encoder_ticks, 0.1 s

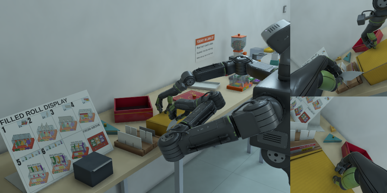R joints 94 30 -105 76 82 -34 31, 646 -80 92, 8 18 -98, 90 41 15, 12, tips 16 34 124, 21 61 126, 4 61 125, -12 61 122, -27 63 110. L joints 64 30 -71 137 5 -113 78, 453 91 161, 49 5 -87, -86 -10 -50, 0, tips 15 -42 123, 22 -56 123, 4 -57 122, -12 -58 120, -27 -63 110. Torso joints 368. Base. Camera -253 1196 740, 59 -74 -34, -79 -61 -5
3120,2387,858,2910,2979,1658,2401,12,16,34,124,21,61,126,4,61,125,-12,61,122,-27,63,110,2774,2392,1235,3608,2107,765,2936,0,15,-42,123,22,-56,123,4,-57,122,-12,-58,120,-27,-63,110,368,0,0,2048

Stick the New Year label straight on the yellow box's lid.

3099,2358,878,2834,3028,1654,2324,14,15,32,125,21,61,125,4,60,125,-12,61,122,-27,63,110,2774,2392,1236,3607,2108,766,2936,0,15,-42,123,22,-56,123,4,-57,123,-12,-58,120,-27,-63,110,368,0,0,2048
